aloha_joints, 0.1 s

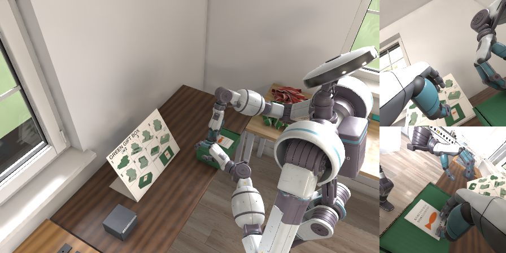R joints 49 27 -36 107 68 -93 -47, 574 -49 95, 1 -8 -100, -13 99 -8, 27, tips 21 35 153, 30 82 155, 6 82 154. L joints 4 38 -34 134 -66 -50 82, 533 152 160, 85 2 -53, -53 -2 -85, 50, tips 21 -22 153, 30 -93 155, 6 -93 154. Torso joints 516. Base. Camera -60 1040 1361, 44 -57 -69, -79 -62 1
[0.077, 0.655, -0.585, 2.346, -1.156, -0.876, 1.427, 0.42, 0.021, -0.022, 0.153, 0.030, -0.093, 0.155, 0.006, -0.093, 0.154, 0.855, 0.473, -0.626, 1.870, 1.193, -1.630, -0.824, 0.23, 0.021, 0.035, 0.153, 0.030, 0.082, 0.155, 0.006, 0.082, 0.154, 0.516, 0.000, 0.000, 0.000]

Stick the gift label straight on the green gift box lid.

[0.077, 0.654, -0.586, 2.346, -1.156, -0.877, 1.426, 0.43, 0.021, -0.023, 0.153, 0.030, -0.094, 0.155, 0.006, -0.093, 0.154, 0.855, 0.474, -0.630, 1.868, 1.191, -1.633, -0.825, 0.24, 0.021, 0.035, 0.153, 0.030, 0.085, 0.155, 0.006, 0.081, 0.154, 0.516, 0.000, 0.000, 0.000]
